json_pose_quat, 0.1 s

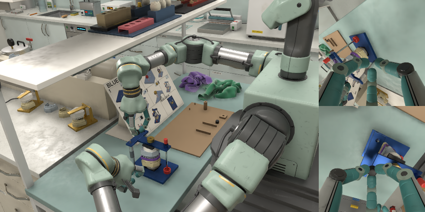R 508 67 170, -1 0 -100, -99 12 1, 11, tips 0 -13 146, 13 7 146, -11 6 146. L 405 230 125, 9 -66 -75, -11 74 -67, 12, tips 0 15 147, 12 -7 146, -12 -7 147. Base. Camera -81 758 763, 50 -72 -48, -84 -54 -6
{"right": {"position": [0.508, 0.067, 0.170], "rotation": [0.005, 0.664, -0.747, -0.002], "gripper": 0.011, "thumb": [0.000, -0.013, 0.146], "index": [0.013, 0.007, 0.146], "middle": [-0.011, 0.006, 0.146]}, "left": {"position": [0.405, 0.230, 0.125], "rotation": [0.025, -0.066, 0.932, -0.356], "gripper": 0.012, "thumb": [0.000, 0.015, 0.147], "index": [0.012, -0.007, 0.146], "middle": [-0.012, -0.007, 0.147]}, "base": [0.000, 0.000, 0.000]}

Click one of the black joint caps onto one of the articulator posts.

{"right": {"position": [0.518, 0.098, 0.162], "rotation": [0.001, 0.664, -0.748, 0.000], "gripper": 0.000, "thumb": [0.000, -0.001, 0.140], "index": [-0.003, -0.003, 0.137], "middle": [0.004, -0.002, 0.137]}, "left": {"position": [0.405, 0.231, 0.125], "gripper": 0.013, "thumb": [0.000, 0.014, 0.147], "index": [0.012, -0.007, 0.147]}}
